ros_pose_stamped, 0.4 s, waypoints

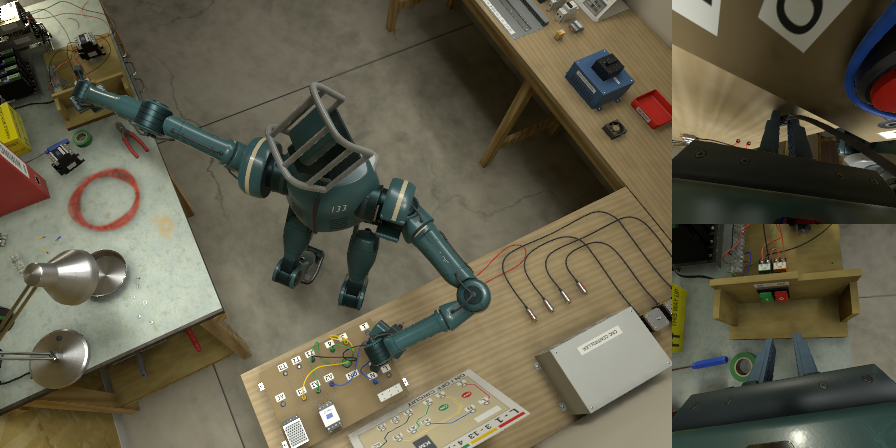R -36 -871 192, -32 -46 -83, -82 57 0, 26. L 323 332 20, -54 22 -81, -38 -93 0, 12. Base. Camera 665 229 1532, -38 -12 -92, -33 94 1
right_pose: {position: {x: -0.0356, y: -0.8714, z: 0.1916}, orientation: {x: 0.446, y: -0.845, z: 0.136, w: 0.262}}
right_gripper: {position: 0.0258}
left_pose: {position: {x: 0.3234, y: 0.3316, z: 0.0200}, orientation: {x: -0.933, y: 0.182, z: 0.304, w: 0.061}}
left_gripper: {position: 0.0122}
base: {forward: 0.0000, left: 0.0000, turn_left: 0.000}

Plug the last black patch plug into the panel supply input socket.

right_pose: {position: {x: -0.0358, y: -0.8714, z: 0.1915}, orientation: {x: 0.446, y: -0.845, z: 0.136, w: 0.263}}
left_pose: {position: {x: 0.3522, y: 0.3070, z: 0.1384}, orientation: {x: -0.962, y: 0.091, z: 0.209, w: 0.149}}
left_gripper: {position: 0.0000}
base: {forward: 0.0000, left: -0.0002, turn_left: 0.000}
